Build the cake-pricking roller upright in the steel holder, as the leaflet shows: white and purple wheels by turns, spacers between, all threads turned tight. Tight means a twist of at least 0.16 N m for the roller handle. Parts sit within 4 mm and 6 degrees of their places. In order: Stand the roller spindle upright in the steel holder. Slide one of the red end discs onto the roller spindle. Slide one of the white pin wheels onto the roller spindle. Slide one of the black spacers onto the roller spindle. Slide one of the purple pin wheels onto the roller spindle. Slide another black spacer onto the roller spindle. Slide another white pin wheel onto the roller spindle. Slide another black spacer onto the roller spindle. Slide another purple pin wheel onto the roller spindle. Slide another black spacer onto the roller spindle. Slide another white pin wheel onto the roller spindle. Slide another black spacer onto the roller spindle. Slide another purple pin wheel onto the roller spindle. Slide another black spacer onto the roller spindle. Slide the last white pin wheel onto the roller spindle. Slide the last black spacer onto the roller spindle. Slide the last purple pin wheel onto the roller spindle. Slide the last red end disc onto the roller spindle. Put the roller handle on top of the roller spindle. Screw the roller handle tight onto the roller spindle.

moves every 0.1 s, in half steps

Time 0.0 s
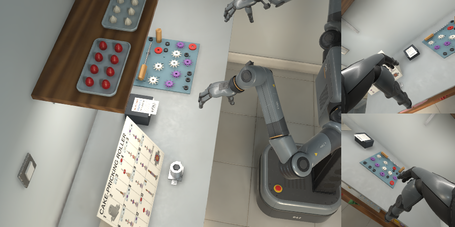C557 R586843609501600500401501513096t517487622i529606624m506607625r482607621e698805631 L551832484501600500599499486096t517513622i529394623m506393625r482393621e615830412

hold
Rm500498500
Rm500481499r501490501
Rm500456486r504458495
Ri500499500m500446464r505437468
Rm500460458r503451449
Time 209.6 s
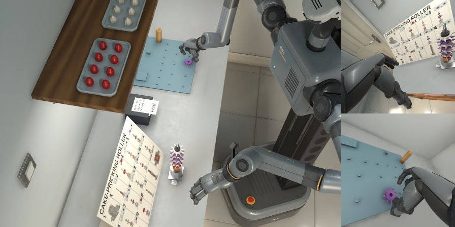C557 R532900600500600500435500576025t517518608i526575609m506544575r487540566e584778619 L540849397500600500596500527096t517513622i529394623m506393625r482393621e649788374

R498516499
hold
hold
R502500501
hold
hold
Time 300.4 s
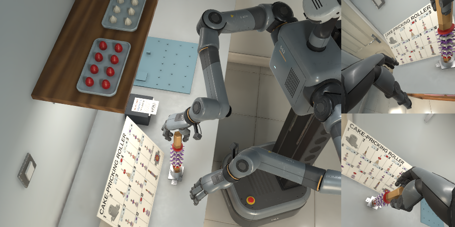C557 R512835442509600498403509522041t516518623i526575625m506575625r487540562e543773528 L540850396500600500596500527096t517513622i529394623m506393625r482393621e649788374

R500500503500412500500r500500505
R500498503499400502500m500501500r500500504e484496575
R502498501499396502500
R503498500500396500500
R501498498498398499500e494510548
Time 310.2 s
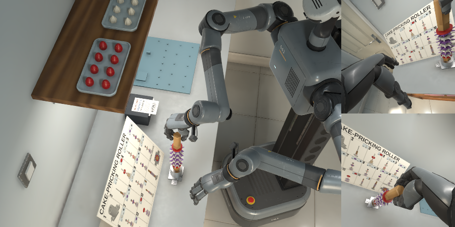C557 R511835442508600496410509543024t511526623i525568625m506565624r486543557e545770524 L540849397500600500596500527096t517513622i529394623m506393625r482393621e649788374

Rt503492500i501508500m500508500r500499503
Rt505488500i501509500m500511501r500498506
Rt504492500r500498507
Rt502497500m500505500r500499506
hold
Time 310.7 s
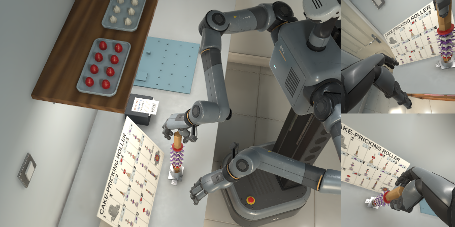C557 R511835442508600496410509543045t516516623i526577625m506577625r487541565e545770524 L540849397500600500596500527096t517513622i529394623m506393625r482393621e649788374

Rr500500502
Rt501501500
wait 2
R500480500
R502458501
R506436502500498500500e507466508
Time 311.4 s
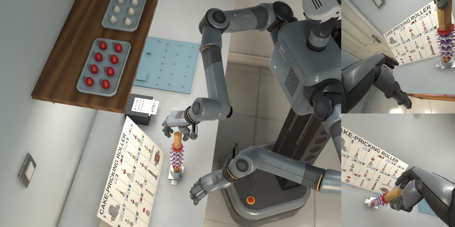C557 R512829442508600496410509543044t517517623i526577625m506577624r487541566e545768524 L540849397500600500596500527096t517513622i529394623m506393625r482393621e649788374

R514428505500492500500e508458513
R538448513500482500500
R562476521500470500500
R572494524500464500500
R574498525500464500500
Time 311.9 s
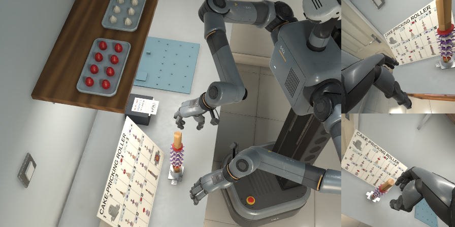C557 R525820447508600498402509520044t517517623i526577625m506577624r487541566e544761533 L540849397500600500596500527096t517513622i529394623m506393625r482393621e650788374

R574498525501464498500e496484542
R573498522503464500500
R570498520500466500500
R564498521500468500500
R551498518501474498500
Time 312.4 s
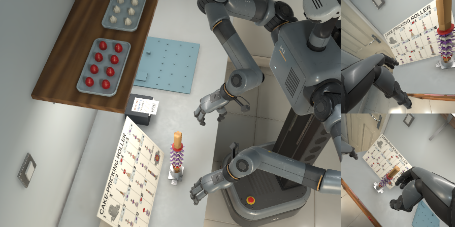C557 R544819453508600501401508489044t517517623i526577625m506577624r487541566e543758544 L540849397500600500596500527096t517513622i529394623m506393625r482393621e649788374

R533498512501482498500
R516500505
hold
hold
R500500500
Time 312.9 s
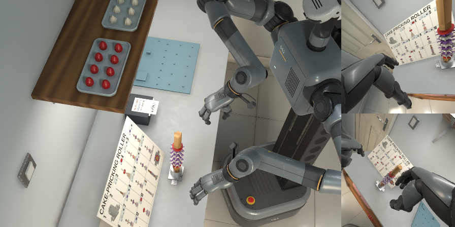C557 R547819454509600502402509483044t517517623i526577625m506577624r487541566e543758546 L540849397500600500596500527096t517513622i529394623m506393625r482393621e649788374

hold
hold
hold
hold
hold
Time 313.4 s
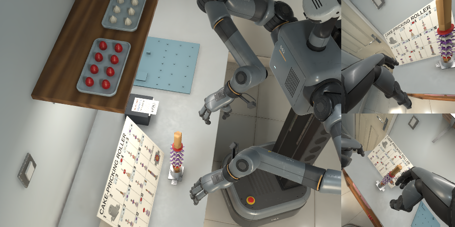C557 R547819454509600502402509484044t517517623i526577625m506577624r487541566e543758546 L540849397500600500596500527096t517513622i529394623m506393625r482393621e649788374

hold
hold
hold
hold
hold
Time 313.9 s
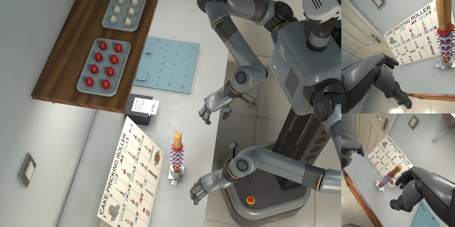C557 R547819454509600502402509484044t517517623i526577625m506577624r487541566e543758546 L540849397500600500596500527096t517513622i529394623m506393625r482393621e649788374

done
